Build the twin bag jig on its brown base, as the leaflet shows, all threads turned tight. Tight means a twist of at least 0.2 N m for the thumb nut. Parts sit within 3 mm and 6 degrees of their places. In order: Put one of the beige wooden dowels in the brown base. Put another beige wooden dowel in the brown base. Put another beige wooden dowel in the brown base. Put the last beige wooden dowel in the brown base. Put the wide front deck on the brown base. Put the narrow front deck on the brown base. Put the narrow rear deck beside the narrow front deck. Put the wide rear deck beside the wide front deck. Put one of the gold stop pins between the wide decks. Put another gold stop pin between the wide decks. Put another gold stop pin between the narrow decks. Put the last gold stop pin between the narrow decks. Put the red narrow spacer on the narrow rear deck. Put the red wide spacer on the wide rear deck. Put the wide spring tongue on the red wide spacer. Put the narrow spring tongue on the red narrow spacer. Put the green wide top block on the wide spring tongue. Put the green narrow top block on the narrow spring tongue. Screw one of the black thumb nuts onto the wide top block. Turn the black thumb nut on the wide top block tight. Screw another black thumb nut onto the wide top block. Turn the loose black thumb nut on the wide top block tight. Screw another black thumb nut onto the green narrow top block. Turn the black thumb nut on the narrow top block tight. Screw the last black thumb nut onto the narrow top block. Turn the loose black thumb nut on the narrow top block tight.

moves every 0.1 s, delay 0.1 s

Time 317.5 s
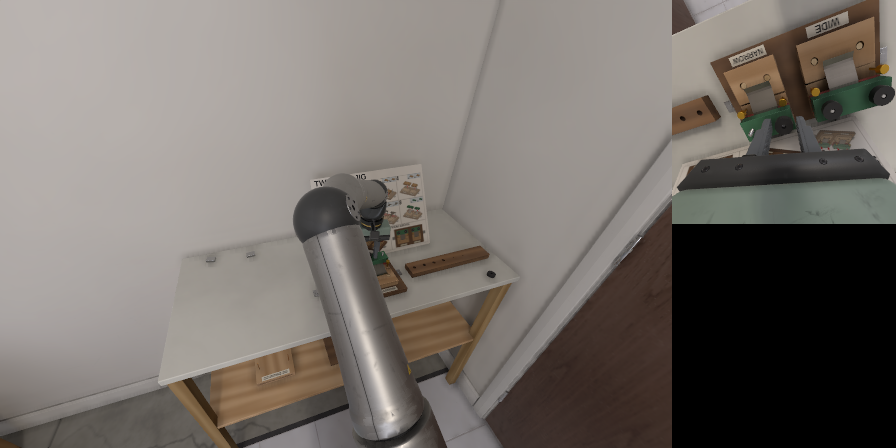C536 R526650412500600500400500493035e496558334

R500500499500475500500
R500500499500455500500
R501500500500446500500
R500500501500444500500
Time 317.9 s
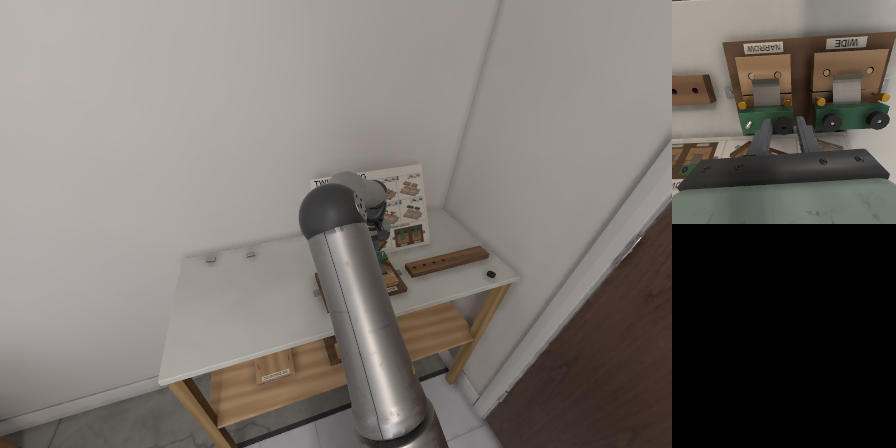C536 R525650412501600500415501448035e501555334

R500499500500443500500
R500500500500444500500
R500500500500444500500
R500500500500444500500
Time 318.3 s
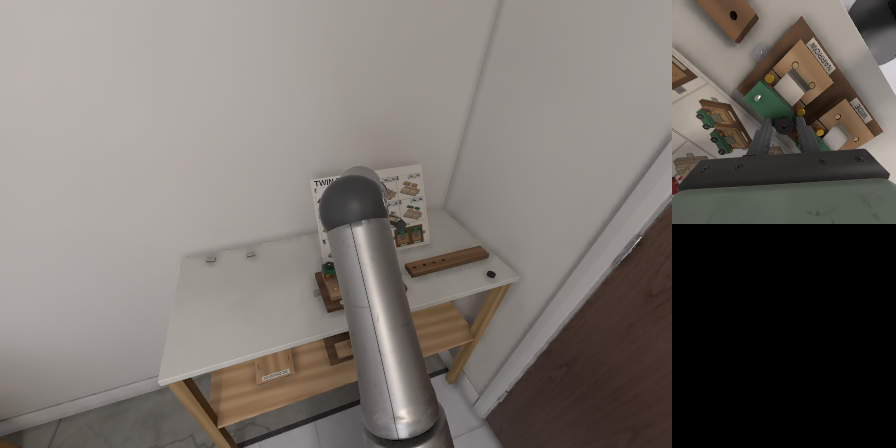C536 R526650412501600501496501400035e508551333

R500500499500444500500
R500500500500444499500
R500500500500444499500
R500500500499444500500
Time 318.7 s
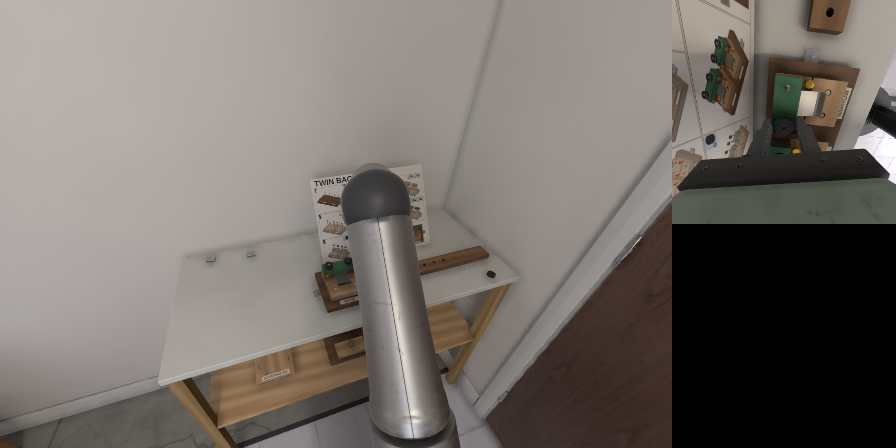C536 R526650412501600502574500433035e516549332

R500500500499444500500
R500500500500443500500
R500500500500444500500
R500500500500444500500
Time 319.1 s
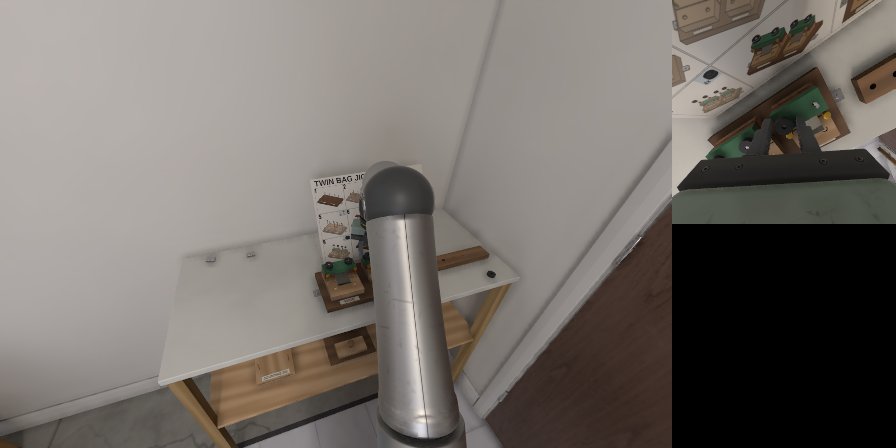C536 R526650412500600501599500513035e523549332

R500500500500444500500
R500500500500444500500
R500500500500444499500
R500500500500444499500
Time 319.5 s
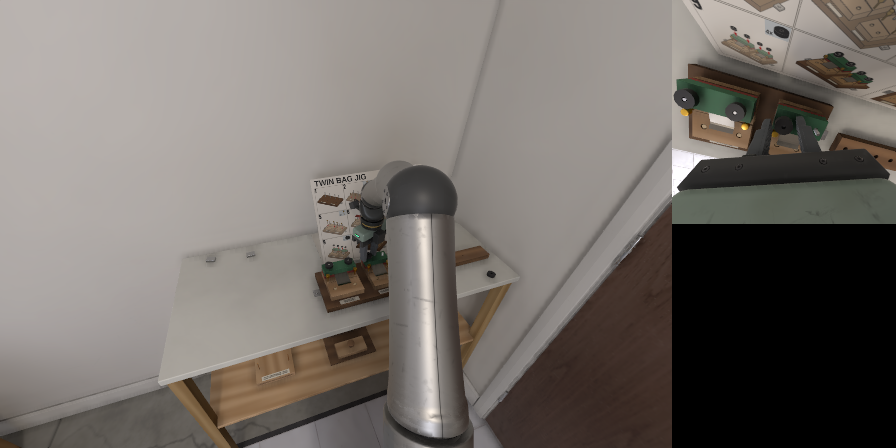C536 R525650412500600501562500578035e530549332

R500500500500444500500
R500500500500444500500
R500500500500444500500
R500500500500444500500
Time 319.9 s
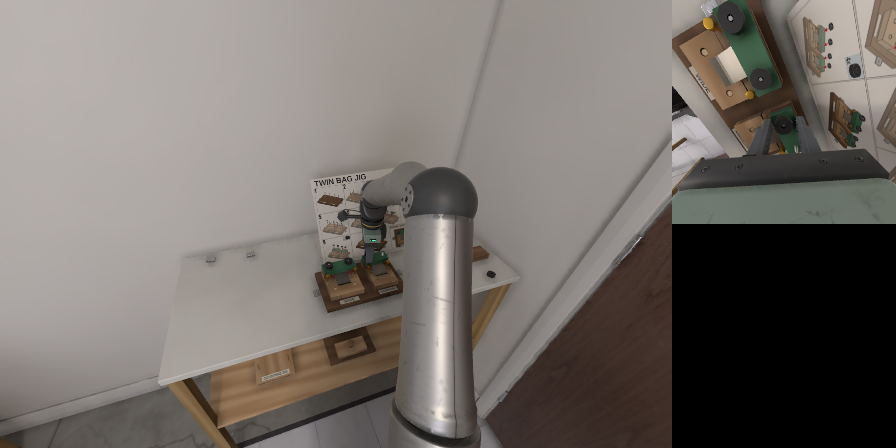C536 R525650412500600501470499595035e538550333

R500500500500443500500
R500500500500443499500
R500501500500444499500
R500500500500448500500
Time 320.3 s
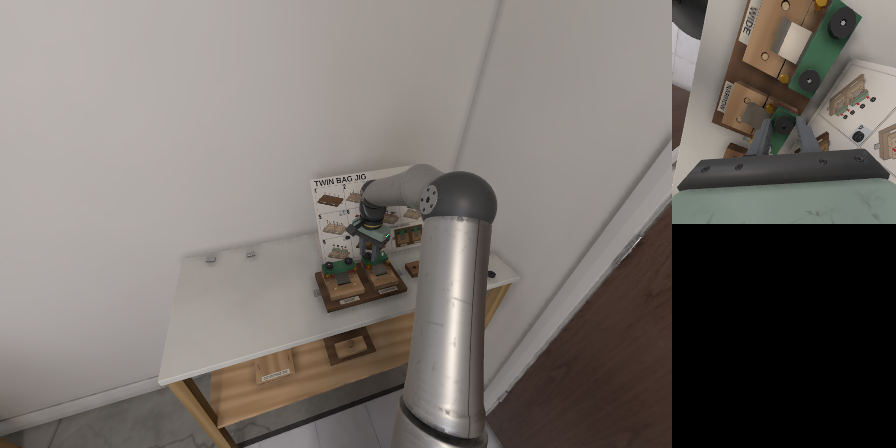C536 R526650412501600500412500547035e545552333

R500500500500469500500
R500500500500490500487
hold
hold
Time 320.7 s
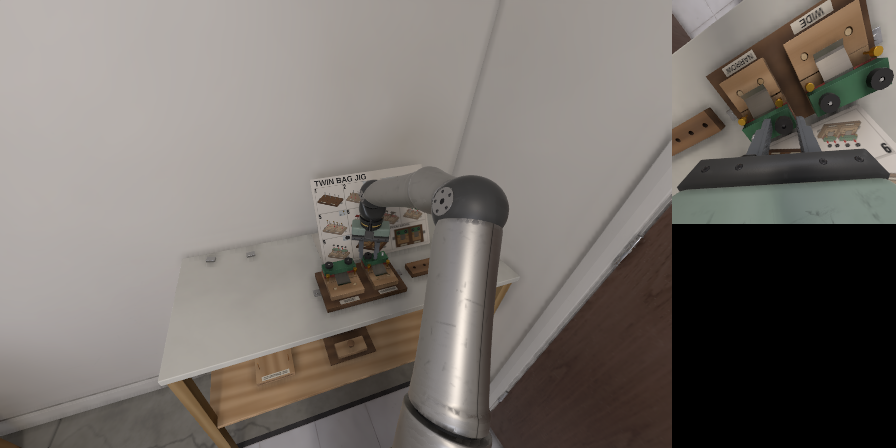C536 R525650412500600500400500510025e547553333

hold
R500500500500504500500
R500500500500524500495
R500500500500546500500
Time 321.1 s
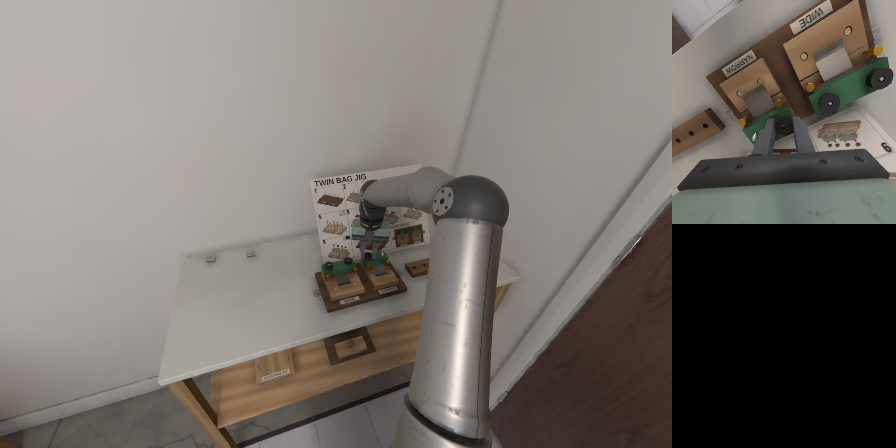C536 R525650412500600500402500518025e546552333

R500500500500555500500
R500500500500556501500
R500500500500556501500
R500500500500556500500
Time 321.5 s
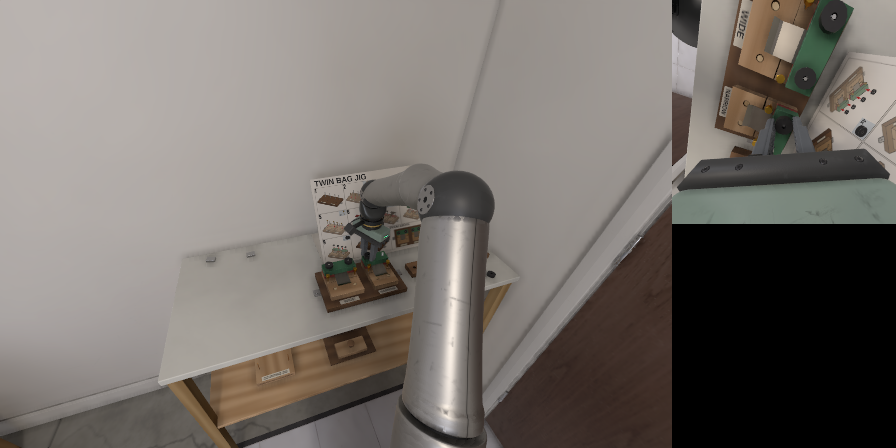C536 R526650412499600500456499590025e539550333

R500500500500557499500
R500500500500557500500
R500500500500556500500
R500500500500556500500
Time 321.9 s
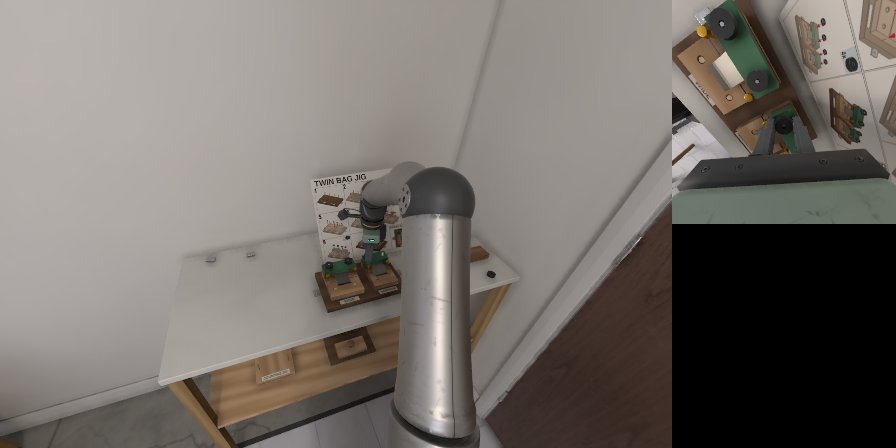C536 R526650412500600501541499591025e531549332

R500500500500556500500
R500500500500556500500
R500500500500556500500
R500500501500556500500
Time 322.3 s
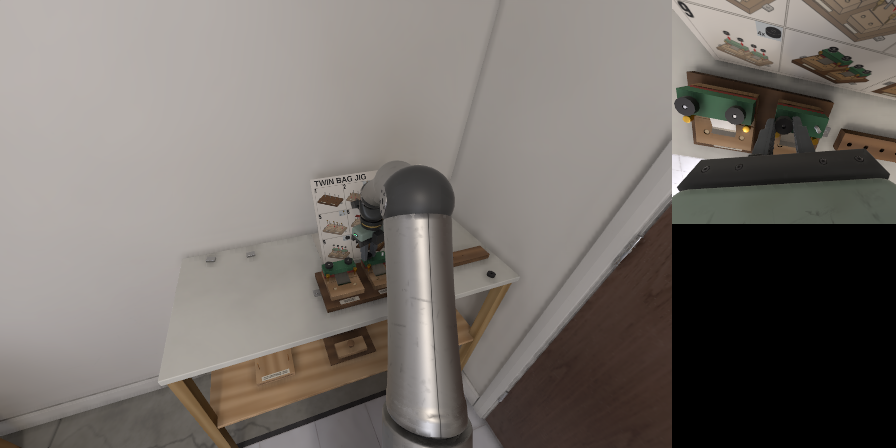C536 R526650412500600501593500538025e524549332

R500500501500556500500
R500500501501557500500
R500500500501557500500
R500500500501556501500
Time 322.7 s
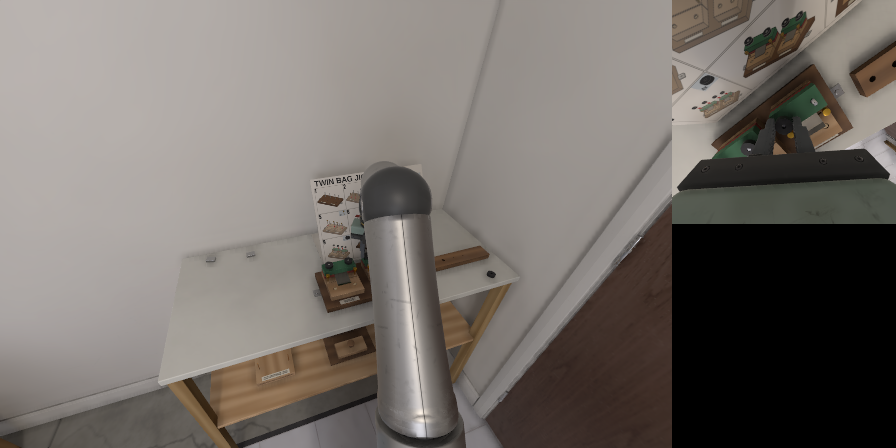C536 R525650412501600501583500444025e517549332

R500500500500556501500
R500501500500556500500
R501501500500556500500
R501501500500557500500e480507501
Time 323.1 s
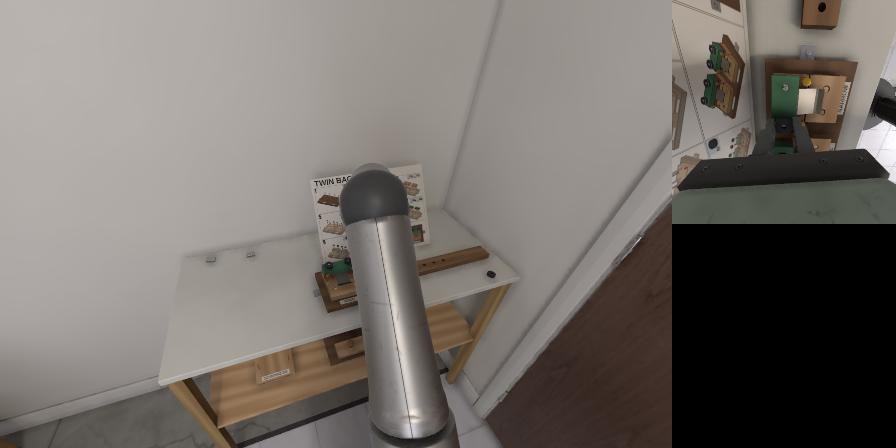C536 R525650412500600501510501401025e510551333

R501501500500557500500
R500501500500556500500
R500501500500556500500
R500501500500556499500
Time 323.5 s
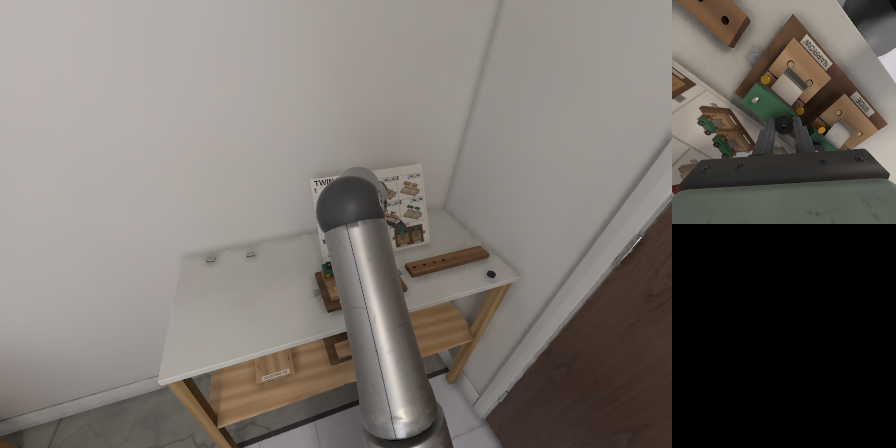C536 R525650412500600501430500428025e502554333

R500501500500556500500
R500501500500552500500
R500500500500532500500
R500500500500511500500
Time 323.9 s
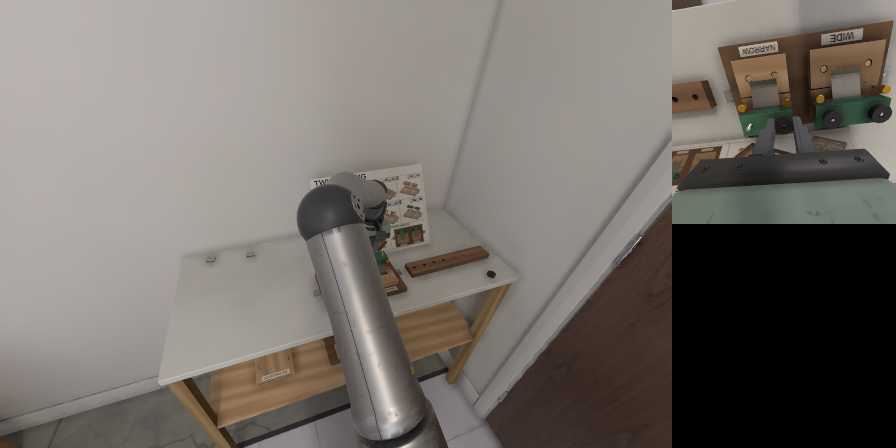C536 R525650412500600500401500489025e496557334

hold
hold
R500500500500499500510
hold
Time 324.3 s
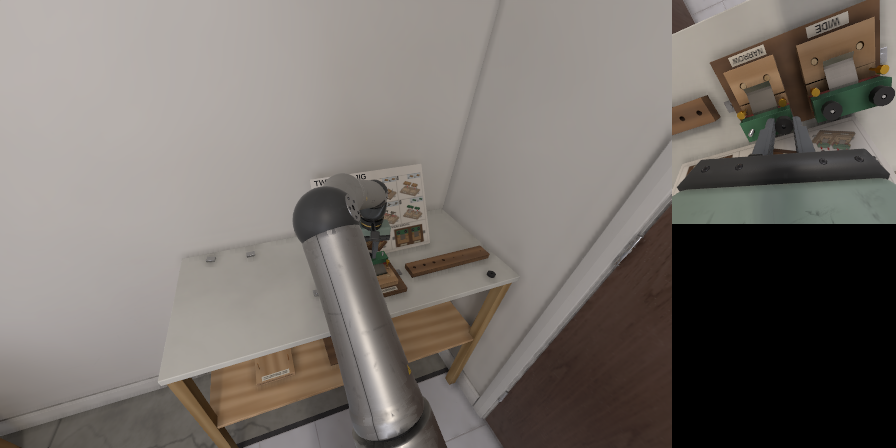C536 R525650412500600500400500493027e495557334

R500500500500500500500
hold
R500500500500496500500
R500500500500476500500
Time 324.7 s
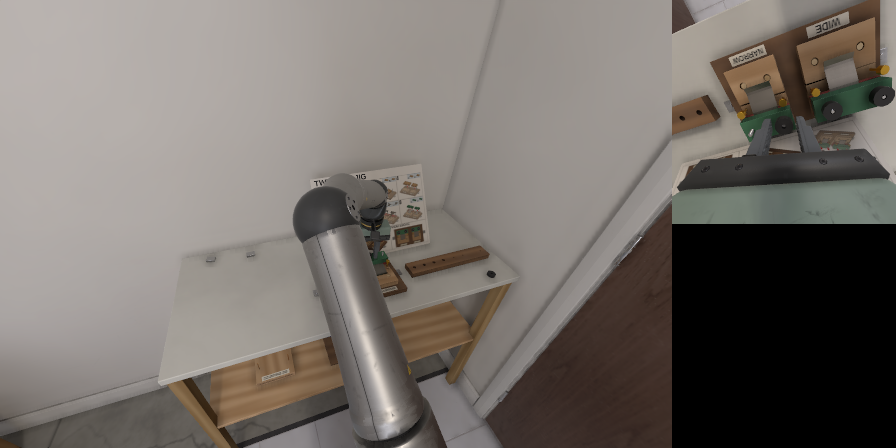C536 R525650412500600500400500490035e496557334

R500500500500455500500
R501500500500446499500
R500500500500443499500
R500500500500443500500
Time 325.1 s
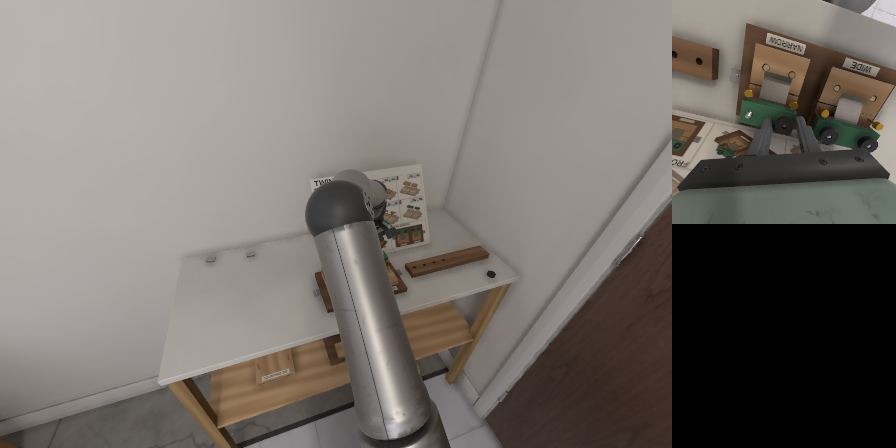C536 R525650412501600501445501416035e502554333

R501500500499444500500
R500500500499444500500
R499500500500444500500
R500500500500444500500
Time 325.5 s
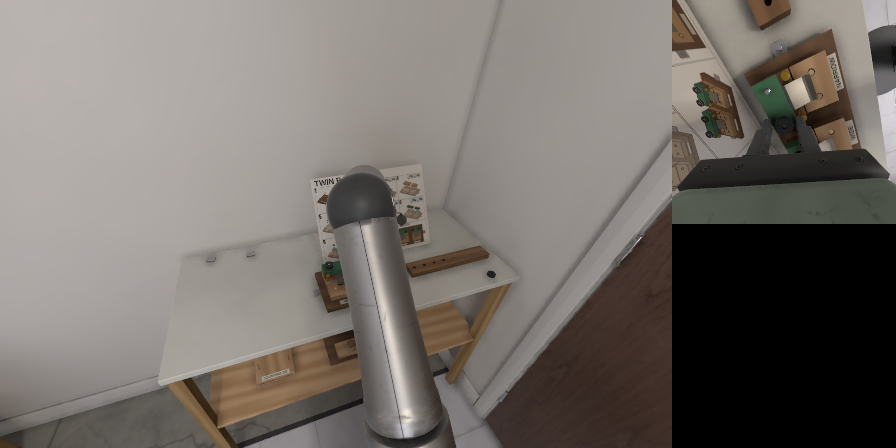C536 R525650412501600501528501404035e510551333

R500500500500444500500
R500500500500444500500
R500500499500444500500
R500500500500444500500
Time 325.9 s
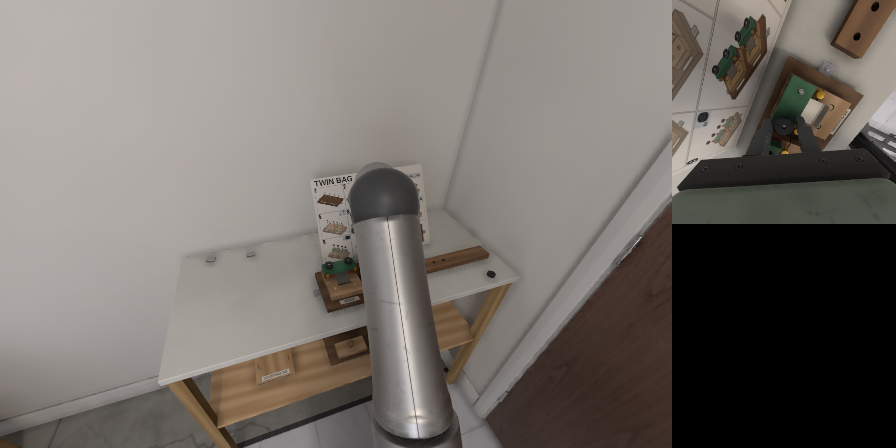C536 R525650412500600501587500450035e517549332

R500500500500444500500
R500500500500444499500
R500500500500444499500
R500500500499444500500
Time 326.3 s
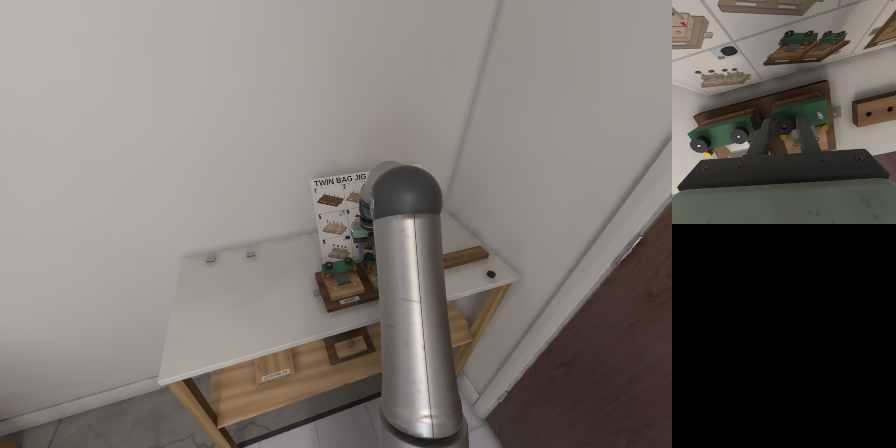C536 R525650412500600501590499545035e525548332

R500500500499444500500
R500500500500443500500
R500500500500443500500
R500500500500444500500
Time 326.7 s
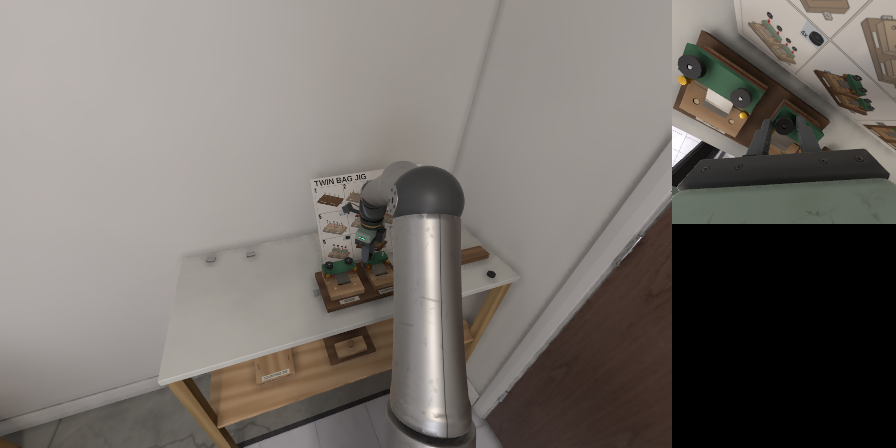C536 R525650412500600500523500597035e532549333

R500500500500444500500
R500500500500444500500
R500501500500444500500
R500500500500444500500
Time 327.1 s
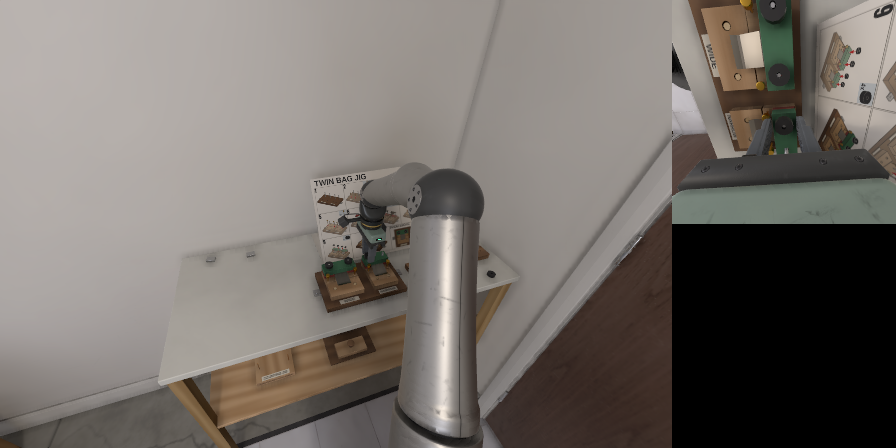C536 R525650412500600500449500586035e539551333

R500500500500444500500
R500500500500444500500
R500500500500448500500
R500500500500468500500
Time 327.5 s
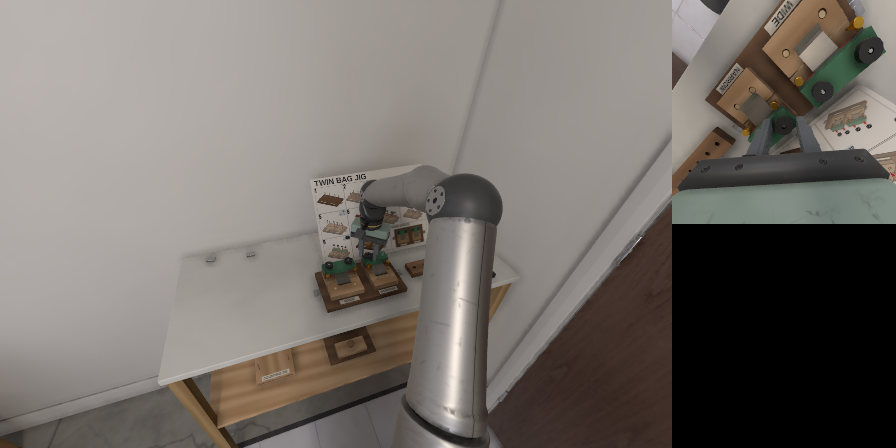C536 R525650412500600500402500519035e546553333

R500500500500489500487
hold
hold
R500500500
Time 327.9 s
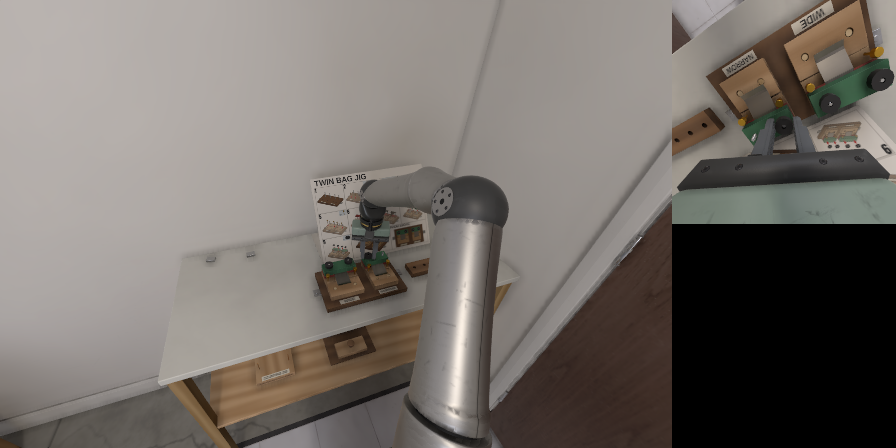C536 R525650412500600500400500510026e547553333

R500500500500504500500
R500500500500525500495
R500500500500546500500
R500500500500554500500
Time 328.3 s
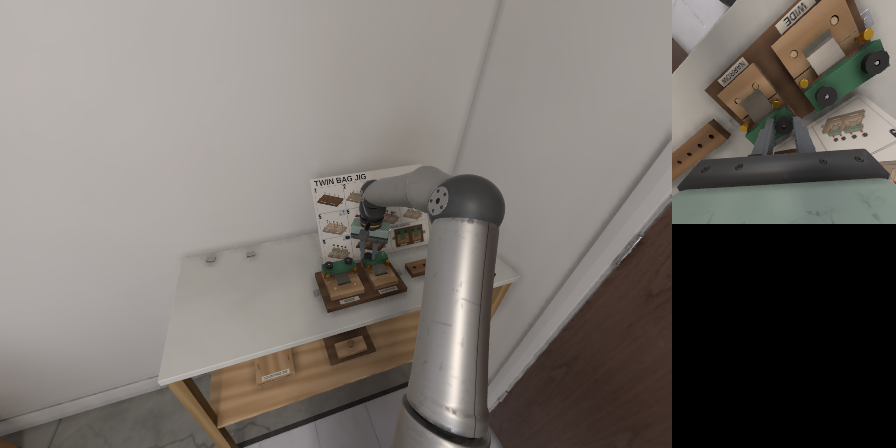C536 R526650412500600500416500555025e544552333

R500500500501556500500
R500500500501556500500
R500500500500556500500
R500500500500556500500
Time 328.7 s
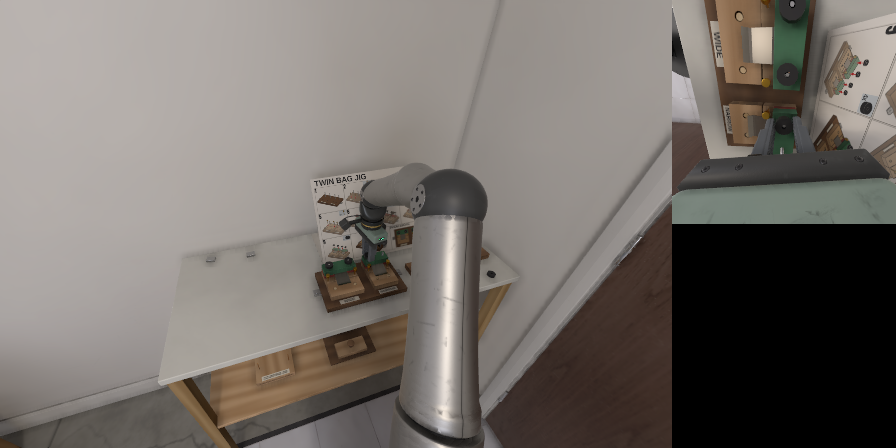C536 R526650412500600501488499599025e537550333

R500500500500556500500
R500500500500557500500
R500500500500556500500
R500500500500556500500
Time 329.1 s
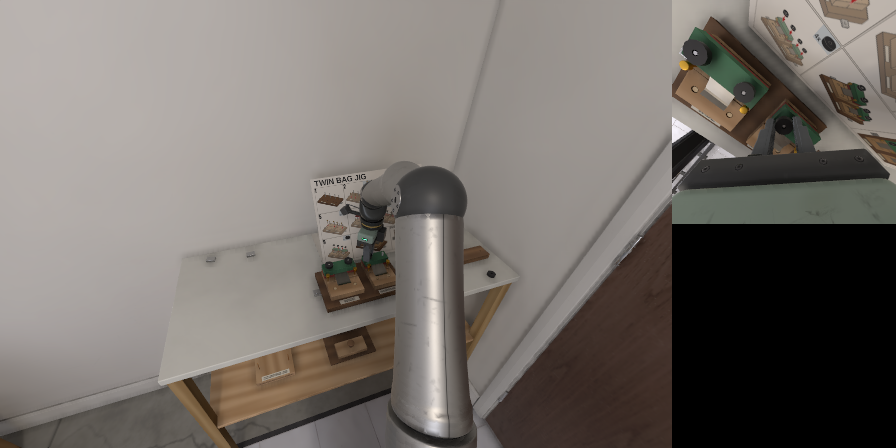C536 R525650412500600501568499573025e529549332

R500500500500556500500
R500500500500556500500
R500500500500557500500
R500500500500556500500
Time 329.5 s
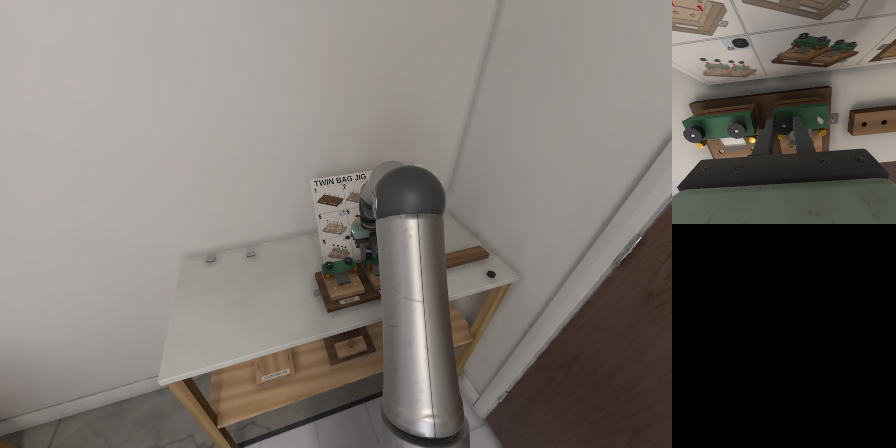C536 R525650412500600501600500505025e522549332

R500500500501556500500
R500500500501556500500
R500500500500556501500
R500500500500557501500
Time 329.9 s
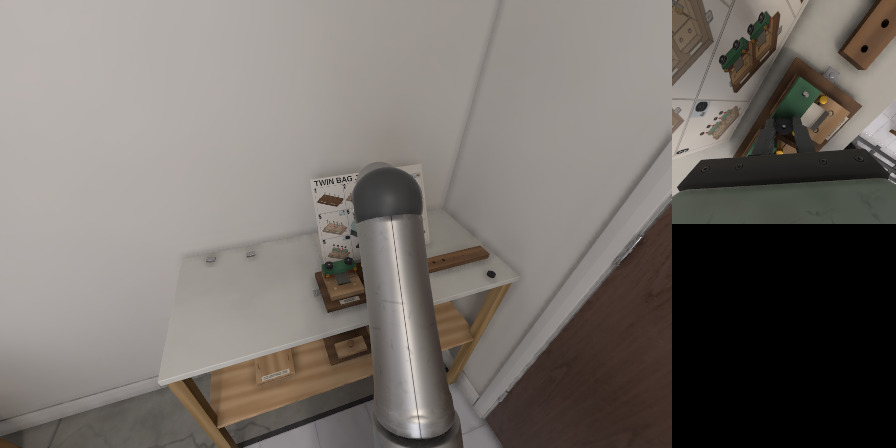C536 R525650412500600501560500420026e515550332

R500500500500556500500
R500500500500556500500
R500500500500556500500
R500500500500556500500
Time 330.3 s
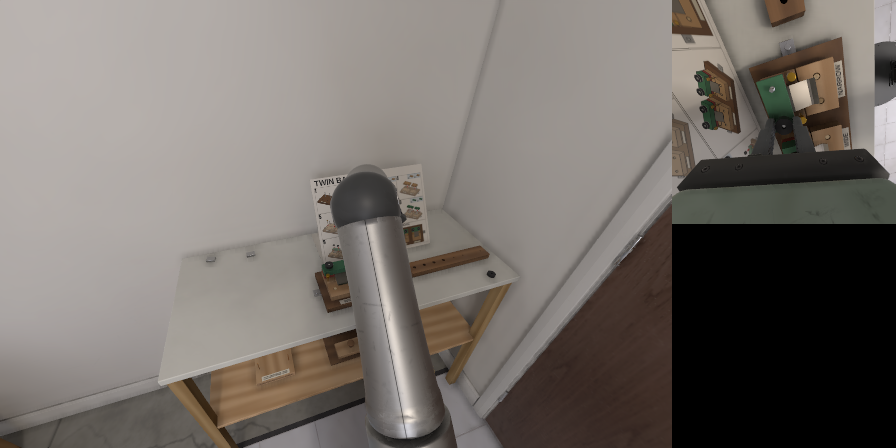C536 R525650412500600500488500401025e508552333

R500500500500556500500e479508501
R500500500500556500500
R500500500500556499500
R500500500500556500500
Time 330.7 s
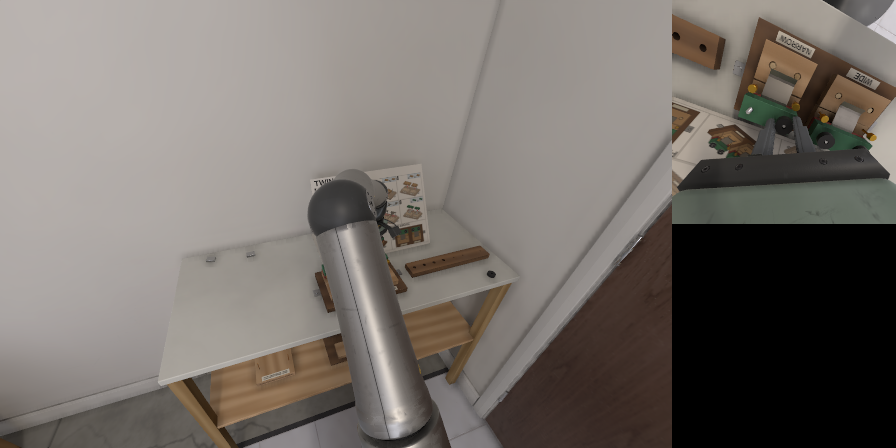C536 R525650412500600500416500445025e499555334

R500500500500552500500
R500500500500532500500
R500500500500511499500
hold
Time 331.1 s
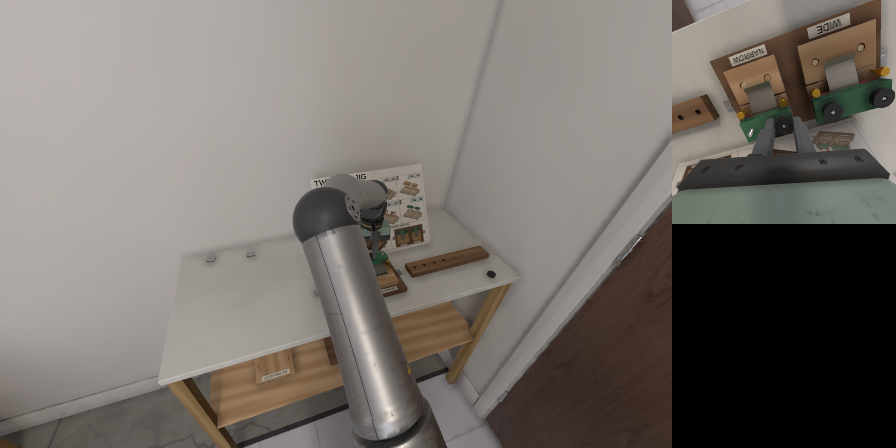C536 R525650412500600500400500493026e495558334

hold
R500500500500500500510
R500500500500500500509
hold
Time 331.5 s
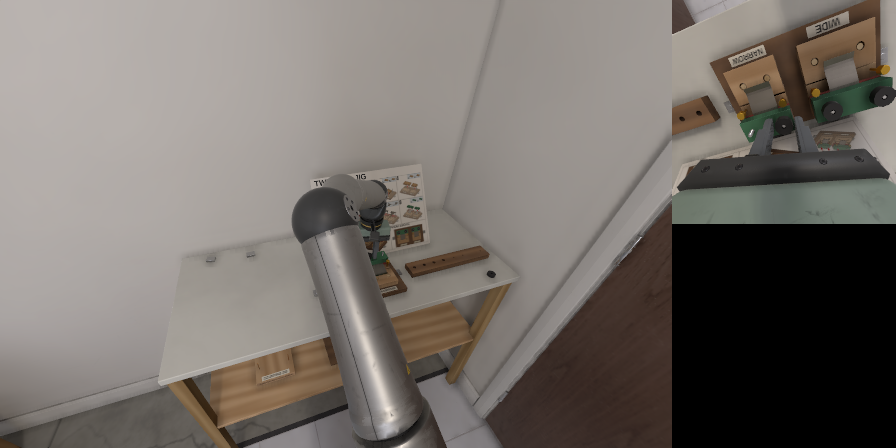C536 R525650412500600500400500493034e495558334

hold
R500500500500496500500
R500500500500475500500
R500500500500454500500
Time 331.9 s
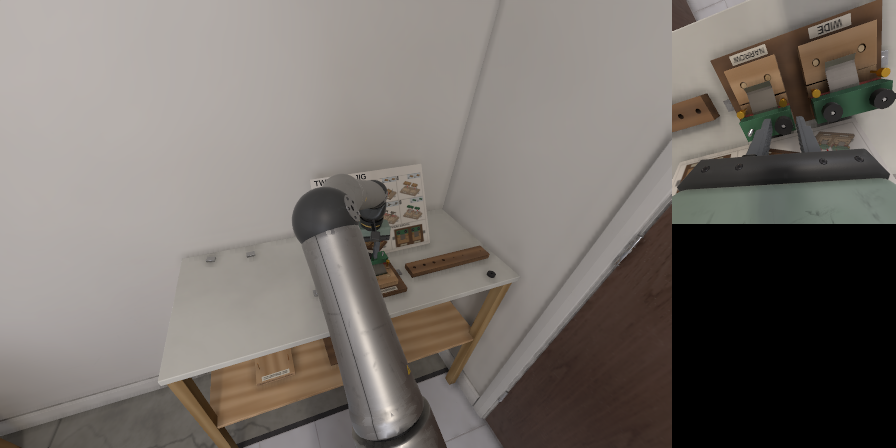C536 R525650412500600500406501467034e496557334

R501500500500446500500
R500501500500444500500
R500500500500443500500
R500500500500444500500
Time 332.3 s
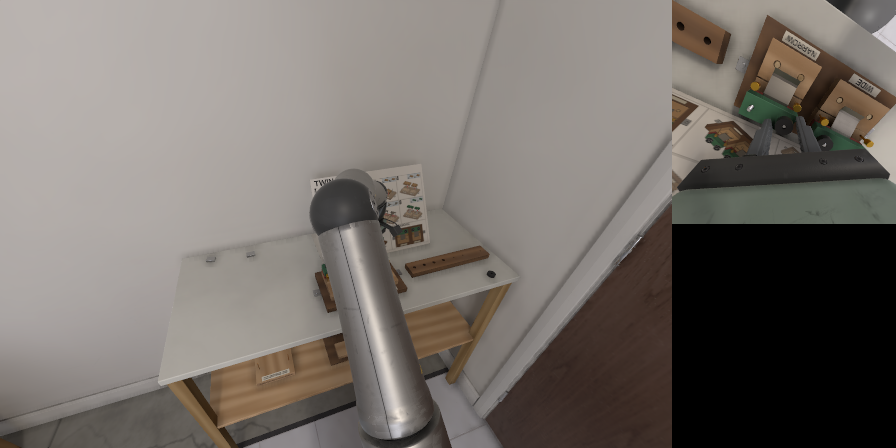C536 R525651412501600501455501411034e504553333

R500500500500444500500
R500500500500444500500
R500499500500444500500
R500500500500444499500
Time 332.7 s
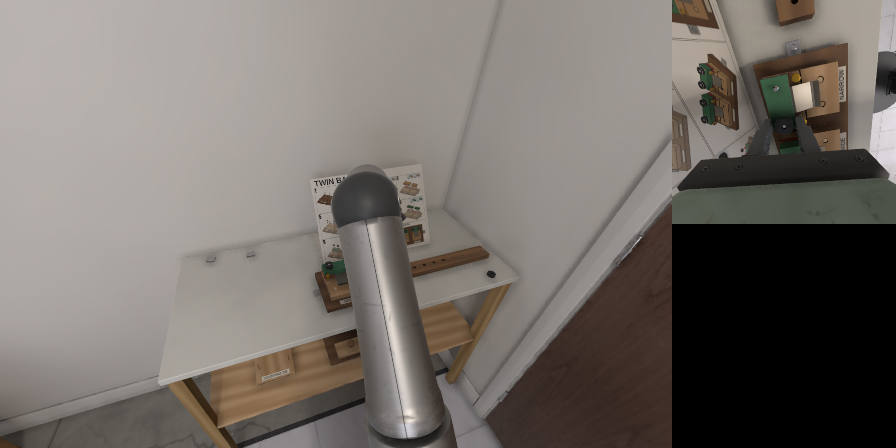C536 R525651412500600501549501413034e512550333

R500500500500444499500
R500500500499444500500
R501500500499444500500
R500500500500444500500
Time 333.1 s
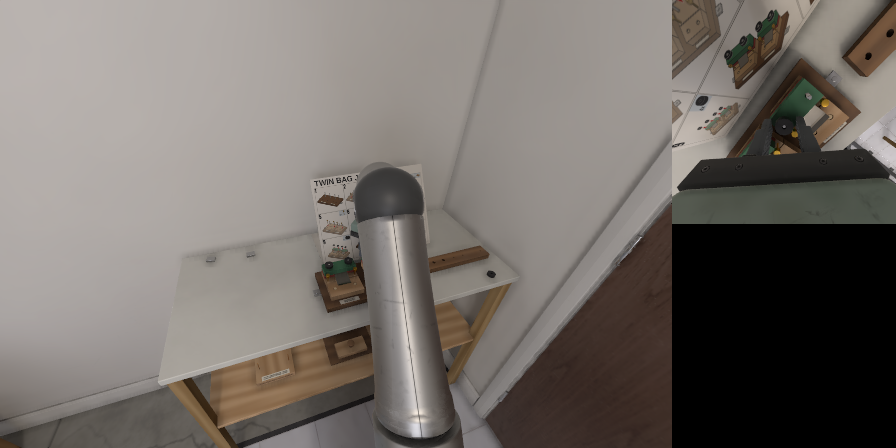C536 R526651412500600501598500481034e519549332

R500500499500444500500
R500500500500444500500
R500500500500444500500
R500500500500444500500
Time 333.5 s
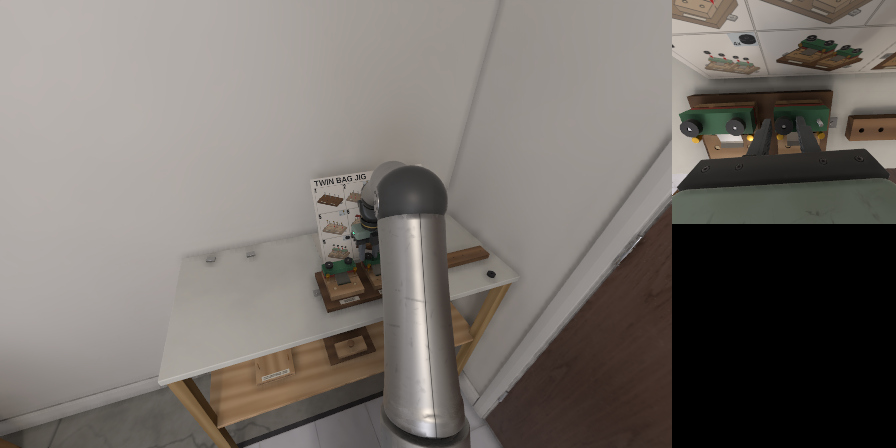C536 R526651412500600501584500554034e526549332

R500500500500444500500
R500500500500444499500
R500500500500444499500
R500500500500444500500
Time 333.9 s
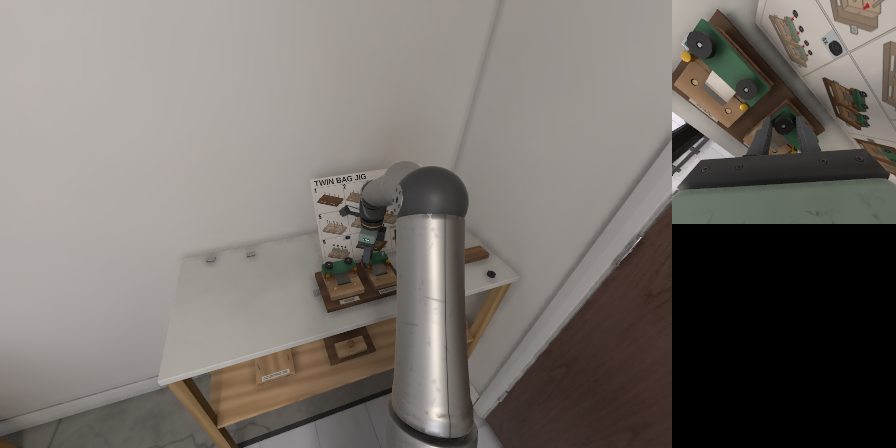C536 R526650412500600501512499599034e534549333

R500500500500444500500
R500500500500444500500
R500500500500444500500
R500500500500444500500
